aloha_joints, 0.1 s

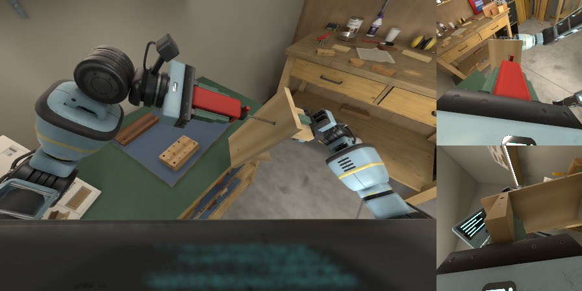R joints 37 34 -22 82 -26 84 -7, 437 -193 286, -16 89 42, 18 44 -88, 18. L joints 63 28 -38 124 82 -68 -30, 380 -10 368, 15 -89 -43, -91 5 -41, 42. Torso joints 514. Base. Head 0 50. Camera 95 0 584, 64 0 -77, 0 -100 0
[1.108, 0.490, -0.662, 2.169, 1.424, -1.194, -0.522, 0.38, 0.648, 0.597, -0.377, 1.433, -0.453, 1.459, -0.127, 0.16, 0.514, 0.000, 0.000, 0.000, -0.001, 0.873]

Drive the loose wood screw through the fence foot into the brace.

[1.107, 0.467, -0.693, 2.162, 1.380, -1.187, -0.518, 0.29, 0.633, 0.582, -0.378, 1.477, -0.445, 1.408, -0.115, 0.00, 0.514, 0.000, 0.000, 0.000, -0.001, 0.873]
